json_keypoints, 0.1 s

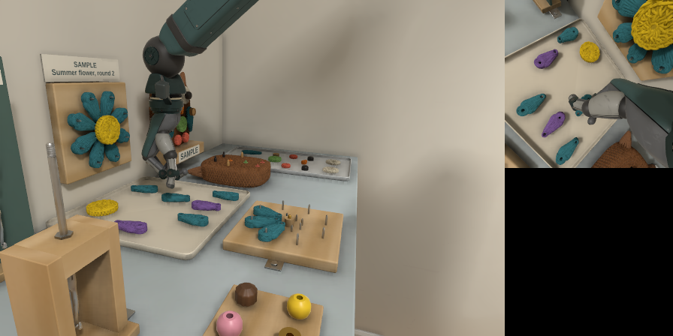R 640 179 51, -52 -30 -80, 69 40 -60, 0, tips 57 53 112, 21 42 63, 5 40 110. Base. Camera 154 565 259, 60 -75 -29, -78 -63 3
{"arm": {"points": [703.2, 214.7, 146.9, 633.5, 174.7, 57.3, 647.3, 182.6, 45.2], "thumb": [56.7, 53.0, 112.2], "index": [20.6, 41.8, 63.2], "middle": [4.9, 40.2, 109.7]}, "base": [0.0, 0.0, 0.000]}

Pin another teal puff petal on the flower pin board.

{"arm": {"points": [716.4, 211.0, 132.8, 645.3, 173.4, 43.1, 659.4, 180.9, 31.1], "thumb": [57.5, 52.5, 112.9], "index": [20.9, 41.1, 63.9], "middle": [4.7, 40.2, 109.7]}}
